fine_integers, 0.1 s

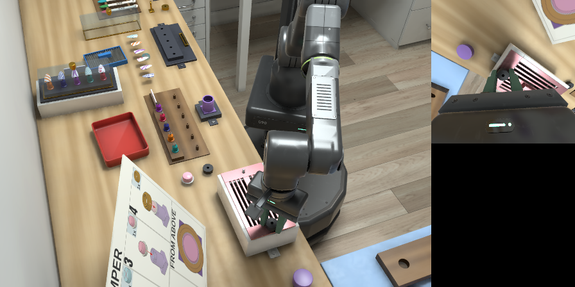R 682 20 83, 0 0 -100, -31 -95 0, 25. Camera 1238 26 932, -65 -15 -74, -24 97 1
68235,1966,8293,31023,-4920,61,2549

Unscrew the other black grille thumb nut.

68321,1995,8312,31323,-1844,69,4049
